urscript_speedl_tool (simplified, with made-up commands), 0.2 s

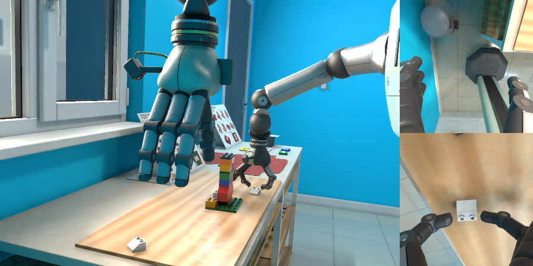R 215 340 1255, 0 100 0, -83 0 56, 38, tips 0 -29 129, 23 102 129, 0 27 130, -23 102 129. L -9 94 472, 0 100 0, 36 0 93, 126, tips 0 76 145, 23 -74 147, 0 -74 147, -23 -74 147. Base. Camera 373, 1 12 99, 100 -5 0

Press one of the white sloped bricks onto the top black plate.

right: speedl(in_tool([0.001, 0.001, 0.046, 0.00, 0.00, 0.00]), a=5)
right: rq_move(193)
right: set_thumb([0.000, 0.000, 0.000])
right: set_index([0.000, 0.000, 0.000])
right: set_middle([0.000, -0.013, 0.000])
right: set_ring([0.000, 0.000, 0.000])
left: speedl(in_tool([0.000, 0.000, 0.000, 0.00, 0.00, 0.00]), a=5)
left: rq_move(0)
left: set_thumb([0.000, 0.000, 0.000])
left: set_index([0.000, 0.000, 0.000])
left: set_middle([0.000, 0.000, 0.000])
left: set_ring([0.000, 0.000, 0.000])
set_base([0.000, 0.000, 0.00])
